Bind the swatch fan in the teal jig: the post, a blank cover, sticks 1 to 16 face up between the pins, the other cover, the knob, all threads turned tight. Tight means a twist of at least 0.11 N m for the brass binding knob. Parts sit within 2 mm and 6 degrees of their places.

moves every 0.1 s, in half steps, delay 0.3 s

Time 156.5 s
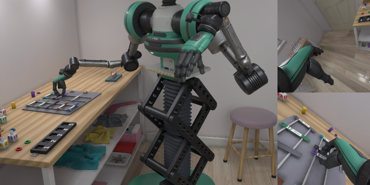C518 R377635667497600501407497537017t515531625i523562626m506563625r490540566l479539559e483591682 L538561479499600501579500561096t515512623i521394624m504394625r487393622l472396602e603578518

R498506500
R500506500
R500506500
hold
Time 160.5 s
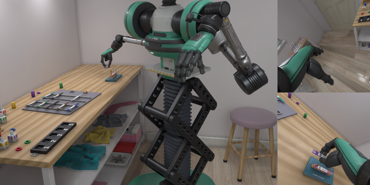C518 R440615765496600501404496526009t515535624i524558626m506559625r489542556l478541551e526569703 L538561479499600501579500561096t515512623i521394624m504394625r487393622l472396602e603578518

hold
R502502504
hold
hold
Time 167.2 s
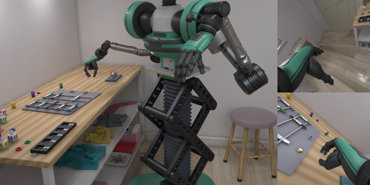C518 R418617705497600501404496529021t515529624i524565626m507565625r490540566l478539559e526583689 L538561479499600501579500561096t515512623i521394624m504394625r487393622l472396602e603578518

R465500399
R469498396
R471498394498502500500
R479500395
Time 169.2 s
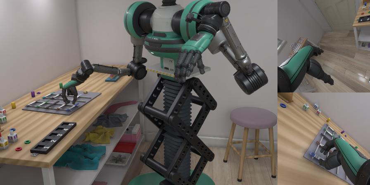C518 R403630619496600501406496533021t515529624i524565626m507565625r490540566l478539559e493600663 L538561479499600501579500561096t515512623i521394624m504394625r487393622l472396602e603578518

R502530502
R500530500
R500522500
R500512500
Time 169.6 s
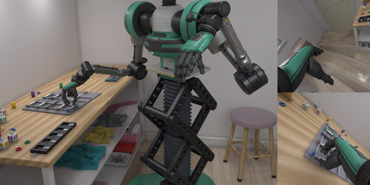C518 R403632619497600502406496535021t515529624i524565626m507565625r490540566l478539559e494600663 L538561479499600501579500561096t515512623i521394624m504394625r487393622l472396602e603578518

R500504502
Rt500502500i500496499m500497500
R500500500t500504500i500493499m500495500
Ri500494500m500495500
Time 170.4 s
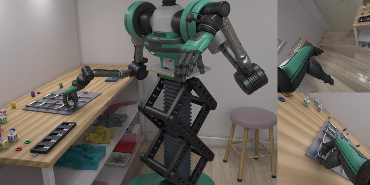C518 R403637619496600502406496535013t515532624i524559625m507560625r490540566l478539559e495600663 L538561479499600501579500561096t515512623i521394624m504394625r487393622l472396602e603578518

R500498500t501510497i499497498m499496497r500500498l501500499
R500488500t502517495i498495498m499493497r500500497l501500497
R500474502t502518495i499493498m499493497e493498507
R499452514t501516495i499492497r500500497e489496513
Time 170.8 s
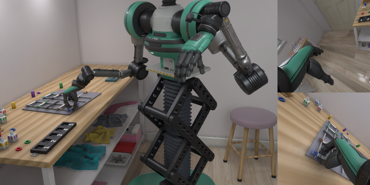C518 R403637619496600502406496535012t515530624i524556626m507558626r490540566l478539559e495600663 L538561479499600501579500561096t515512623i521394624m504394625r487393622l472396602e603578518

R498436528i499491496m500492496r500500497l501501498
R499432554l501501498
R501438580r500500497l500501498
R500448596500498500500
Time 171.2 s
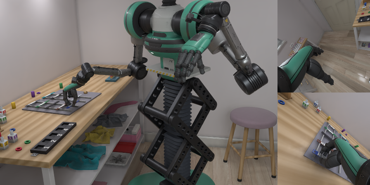C518 R403632620496600502406496535009t515534624i524558626m506558625r490540563l479539556e493600664 L538561478499600501579500561096t515512623i521394624m504394625r487393622l472396602e603578518

R499460604i498492498r500501497l500500498
R499472606
R499480608500498500500r500501498l500501498
R503488610
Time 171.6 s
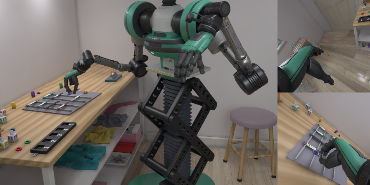C518 R403619635496600501406496534009t515533624i524557625m507558625r490540560l479540554e495598673 L538561478499600501579500561096t515512623i521394624m504394625r487393622l472396602e603578518

R510496612m499492497r500501498e544472542
R519500609502498500500
R525500608
R531500608500498500500
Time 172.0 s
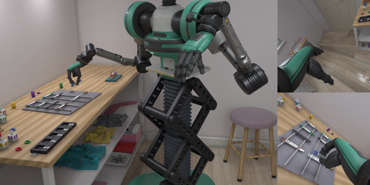C518 R403614658496600501406496533009t515533624i524557626m507558625r490541557l478541552e503594682 L538561479499600501579500561096t515512623i521394624m504394625r487393622l472396602e603578518

R533500606
R535500605
R537500605502498500500
R539500605
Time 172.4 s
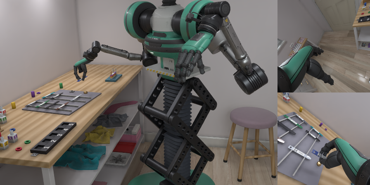C518 R408614682497600501405496531009t515533624i524557626m506558625r490542556l478541552e514587689 L538561479499600501579500561096t515512623i521394624m504394625r487393622l472396602e603578518

R541500603500498500500
R541500603500498500500
R541500603
R543500603500498500500
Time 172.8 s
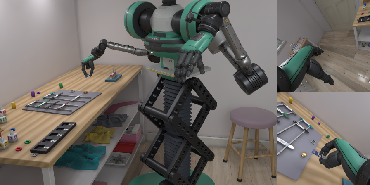C518 R416614704497600501405496530009t515533624i524557626m506558625r490542556l478541552e524581692 L538561479499600501579500561096t515512623i521394624m504394625r487393622l472396602e603578518

R543500603
R543500603
R545500601502498500500
R545500601
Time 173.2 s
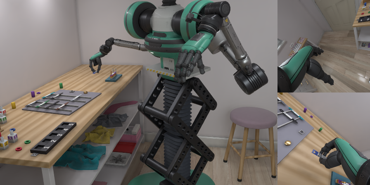C518 R425614726497600501404497528009t515533624i524557626m506558625r490542556l478541552e530574696 L538561479499600501579500561096t515512623i521394624m504394625r487393622l472396602e603578518

R543500603e483494515
R543502601e471506513
R542506595500498500500e467500517
R535510579
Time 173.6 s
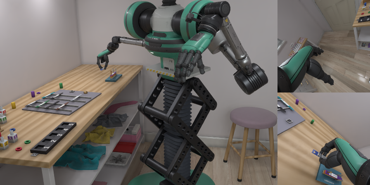C518 R435614748497600501404496527009t515533624i524557626m506558625r490542556l478541552e531569699 L538561479499600501579500561096t515512623i521394624m504394625r487393622l472396602e603578518

R527514562
R517512539
R508506521
R503502510
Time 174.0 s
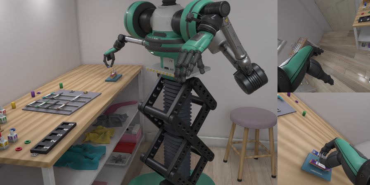C518 R443615768496600501404496526009t515533624i524557626m506558625r490542556l478541552e525569703 L538561479499600501579500561096t515512623i521394624m504394625r487393622l472396602e603578518

R502502504
hold
hold
hold
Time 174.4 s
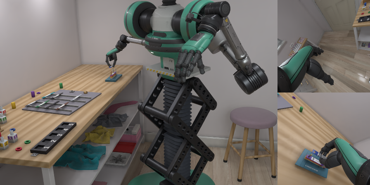C518 R446617774496600501404496526009t515533624i524557626m506558625r490542556l478541552e522568705 L538561479499600501579500561096t515512623i521394624m504394625r487393622l472396602e603578518

hold
R502502500
R504506498
R504508498
R502510500500498500500
R500514500
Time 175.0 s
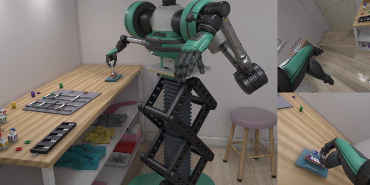C518 R446617774497600501404496526009t515533624i524557626m506558625r490542556l478541552e522568704 L538561479499600501579500561096t515512623i521394624m504394625r487393622l472396602e603578518

R498516500
R500516500
R500512500
R500508500
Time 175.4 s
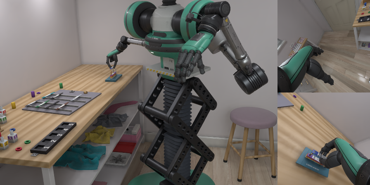C518 R446620774496600501403496525009t515533624i524557626m506558625r490542556l478541552e522569704 L538561479499600501579500561096t515512623i521394624m504394625r487393622l472396602e603578518

R500506500
R500504500
R500502500
Rt500515495r499501499l500500499
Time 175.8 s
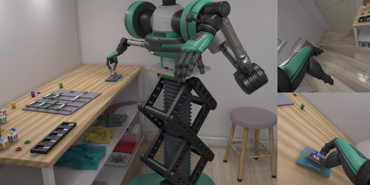C518 R446623774496600501403496525009t515533624i524557626m506558625r490542556l478541552e521570704 L538561479499600501579500561096t515512623i521394624m504394625r487393622l472396602e603578518

hold
hold
R500502500
R500504500
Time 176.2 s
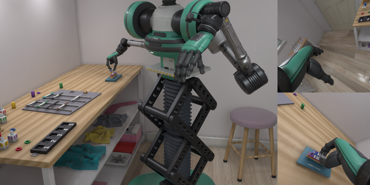C518 R446623774496600501403496525009t515533624i524557626m506558625r490542556l478541551e521570703 L538561479499600501579500561096t515512623i521394624m504394625r487393622l472396602e603578518

R500506500
R500506500
R498504500
R498504500
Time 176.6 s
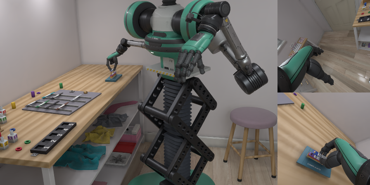C518 R446624774496600501403496526009t514533624i524557626m506558626r489543555l478542551e521570703 L538561479499600501579500561096t515512623i521394624m504394625r487393622l472396602e603578518

R500504500
R500504500
hold
hold
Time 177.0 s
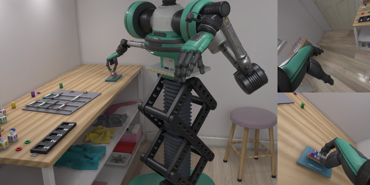C518 R446625774496600501403496526009t514533624i524557626m506557625r489543555l478542551e521571703 L538561479499600501579500561096t515512623i521394624m504394625r487393622l472396602e603578518

hold
R500504500
R500510500
R500516500
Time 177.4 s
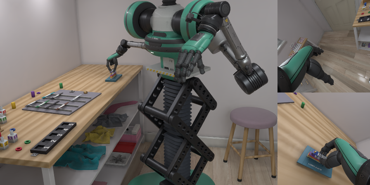C518 R446626774496600501403496526009t514533624i524557626m506557625r489543555l478542551e521571703 L538561479499600501579500561096t515512623i521394624m504394625r487393622l472396602e603578518

R500520500
R500518500
R500514500t501512496i499493497m500494497
Rt500504499i500498499m500498499
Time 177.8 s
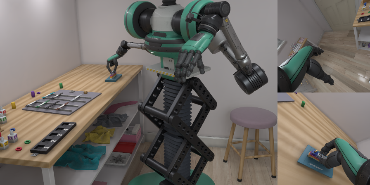C518 R446628774496600501403496526009t514533624i524557626m506557626r489543555l478542551e520572703 L538561479499600501579500561096t515512623i521394624m504394625r487393622l472396602e603578518

R500502500t500499500i500501500m500501500
Rt500499500i500502500m500502500
Rt500499500i500502500m500502500
Rt500498500i500503500m500502500
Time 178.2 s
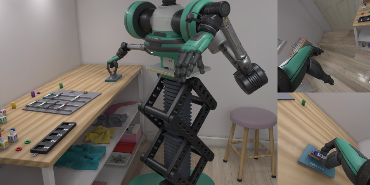C518 R446631774496600501403496525010t514532624i524557625m507558625r489543555l478542551e519573703 L538561479499600501579500561096t515512623i521394624m504394625r487393622l472396602e603578518

Rt500496500i500504500m500504500
Rt500497500i500504500m500504500r500500501l500500501
Rt501500500i500504500m500504500r500499504l501499504
R500486500r501497505l501497504
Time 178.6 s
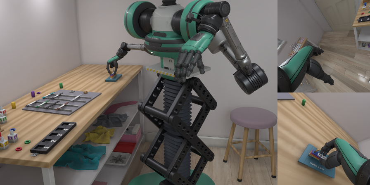C518 R446631774496600501403496525015t514530624i524560625m507560626r489543555l478542551e519573703 L538561479499600501579500561096t515512623i521394624m504394625r487393622l472396602e603578518

R500462500r500498506l500499504
R493446493r500499503l500500502
R480442478r500500502l501500502
R460452459r500500502l501500502
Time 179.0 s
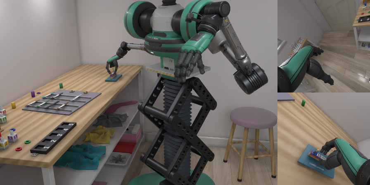C518 R446628774496600501403496526021t515529624i524565625m507565626r490541560l478539554e519572703 L538561479499600501579500561096t515512623i521394624m504394625r487393622l472396602e603578518

R443470439
R429486426500502500500r500500502l500500502
R425494420r500500502
R423498418498502500500r500500502
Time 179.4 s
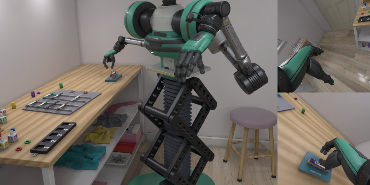C518 R440618768496600501403496526021t515529624i524565625m507565626r490540563l479540557e523570703 L538561479499600501579500561096t515512623i521394624m504394625r487393622l472396602e603578518

R423498418498502500500l501500501
R423500418500502500500
R423500418500504500500
R423498418
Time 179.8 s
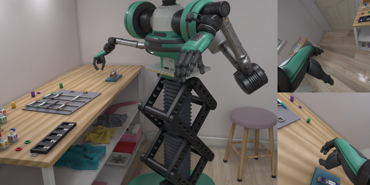C518 R424617751497600501404497527021t515529624i524565625m507565626r490540565l478539559e521572702 L538561479499600501579500561096t515512623i521394624m504394625r487393622l472396602e603578518

R425498418500502500500
R425500418500504500500
R423500420
R423498420500504502500
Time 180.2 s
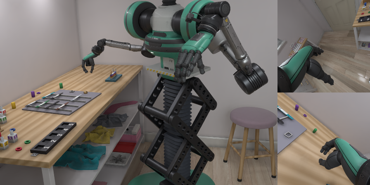C518 R408617734497600501404497529021t515529624i524565625m507565626r490540566l479539559e514576701 L538561479499600501579500561096t515512623i521394624m504394625r487393622l472396602e603578518

R425500418
R425502418498502500500
R425504418498504500500e427504490
R425506420
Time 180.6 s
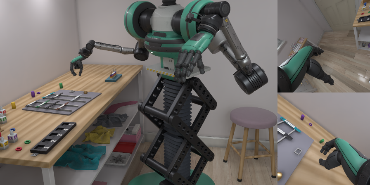C518 R392617716497600502405496532021t515529624i524565625m507565626r490540566l479539559e502579700 L538561479499600501579500561096t515512623i521394624m504394625r487393622l472396602e603578518

R425510420500502500500
R425516420500502500500
R427524422
R431530426500502502500
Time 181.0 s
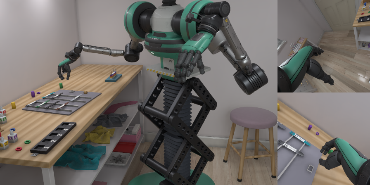C518 R375618699497600501406497534021t515529624i524565625m507565626r490540566l479539559e486581697 L538561479499600501579500561096t515512623i521394624m504394625r487393622l472396602e603578518

R436534431
R451534446
R469528465
R487524483
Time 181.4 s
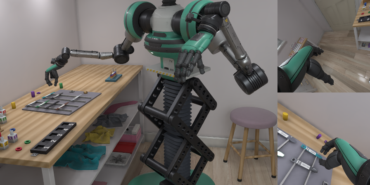C518 R360624683497600501407497536021t515529624i524565625m507565626r490540566l479539559e470581690 L538561479499600501579500561096t515512623i521394624m504394625r487393622l472396602e603578518

R496514494
R500508500
hold
hold
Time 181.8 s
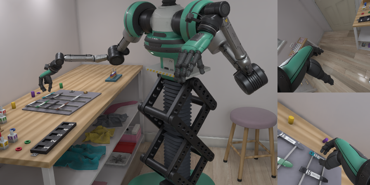C518 R354629676497600501407497536021t515529624i524565625m507565626r490540566l479539559e462581683 L538561479499600501579500561096t515512623i521394624m504394625r487393622l472396602e603578518

hold
R498506500
R498514500
R498524500500502500500
R498530500
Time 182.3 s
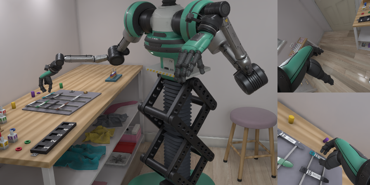C518 R354630676497600501407496536021t515529624i524565625m507565626r490540566l479539559e462582683 L538561479499600501579500561096t515512623i521394624m504394625r487393622l472396602e603578518

R498526498
R500518500
R500510500
R500506500
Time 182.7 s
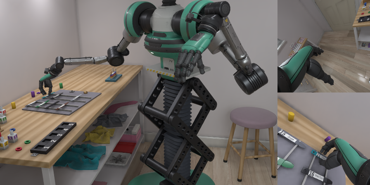C518 R353635676497600501407497536021t515529624i524565625m507565626r490540566l479539559e462582681 L538561479499600501579500561096t515512623i521394624m504394625r487393622l472396602e603578518

hold
Rt500502500i500497500m500496500
Rt500504500i500495500m500494500
Rt500504500i500495500
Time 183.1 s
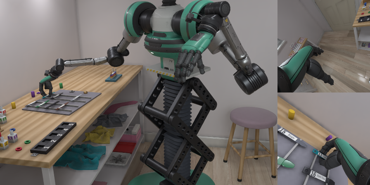C518 R353638676497600501407496537021t515529624i524565625m507565626r490540566l479539559e462583680 L538561479499600501579500561096t515512623i521394624m504394625r487393622l472396602e603578518

Rt500504500i500495500m500494500
Rt500502500i500495500m500494500
Rt500501500i500498500m500498499
Rt501507498i499497499m499497498r500500499
